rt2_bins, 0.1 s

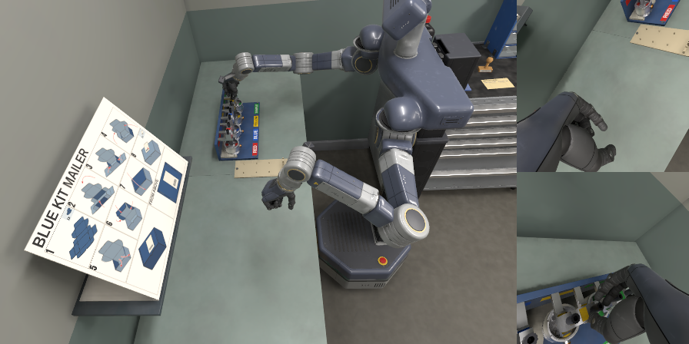R 645 -296 157, 0 -1 -100, 66 -75 1, 18, tips 19 32 123, 24 65 125, 6 66 126, -10 43 59, -22 41 52. L 419 372 241, -24 11 -96, -88 40 26, 12, tips 15 -27 124, 15 -65 125, 7 -43 74, -10 -40 66, -22 -39 60. Base. Camera 407 928 1074, 9 -64 -77, -100 -3 -9

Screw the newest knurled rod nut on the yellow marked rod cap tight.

0 128 128 128 128 128 128 194 127 127 129 129 127 129 129 128 128 128 127 131 129 128 131 128 128 128 128 128 128 224 128 128 128 128 128 128 128 128 128 128 128 128 128 128 128 128 128 128
